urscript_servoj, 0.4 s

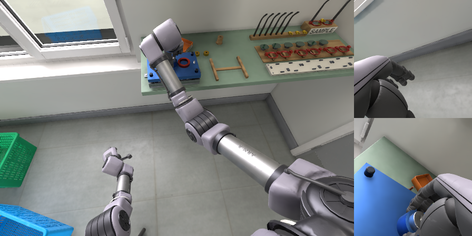R joints 53 4 70 -23 -93 30, 674 -378 898, -3 -6 -100, 76 -65 2, 29, tips 11 24 124, 22 67 125, 5 70 126, -12 43 55, -28 40 51. L joints 40 -14 4 -62 -16 62, 615 81 478, 0 0 -100, -100 0 0, 96, tips 15 12 123, 26 -105 124, 5 -106 125, -16 -106 122, -40 -102 103. Torso joints 288. Base. Camera 211 -40 1383, 38 -31 -87, -62 -78 0
servoj([0.9239, 0.0623, 1.2194, -0.4061, -1.6198, 0.5219]) # right
rq_move(179) # right
set_thumb([0.011, 0.024, 0.124]) # right
set_index([0.022, 0.067, 0.125]) # right
set_middle([0.005, 0.070, 0.126]) # right
set_ring([-0.012, 0.043, 0.055]) # right
set_little([-0.028, 0.040, 0.051]) # right
servoj([0.7028, -0.2438, 0.0749, -1.0783, -0.2765, 1.0764]) # left
rq_move(0) # left
set_thumb([0.015, 0.012, 0.123]) # left
set_index([0.026, -0.105, 0.124]) # left
set_middle([0.005, -0.106, 0.125]) # left
set_ring([-0.016, -0.106, 0.122]) # left
set_little([-0.040, -0.102, 0.103]) # left
set_torso([0.288])
set_base([0.000, 0.000, 0.0000])

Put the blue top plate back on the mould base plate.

servoj([0.9240, 0.0622, 1.2172, -0.4087, -1.6179, 0.5264]) # right
rq_move(174) # right
set_thumb([0.011, 0.023, 0.124]) # right
set_index([0.022, 0.068, 0.125]) # right
set_middle([0.005, 0.071, 0.126]) # right
set_ring([-0.012, 0.042, 0.056]) # right
set_little([-0.027, 0.039, 0.051]) # right
servoj([0.7102, -0.2414, 0.0572, -1.1061, -0.2693, 1.1073]) # left
set_base([0.000, 0.000, 0.0001])
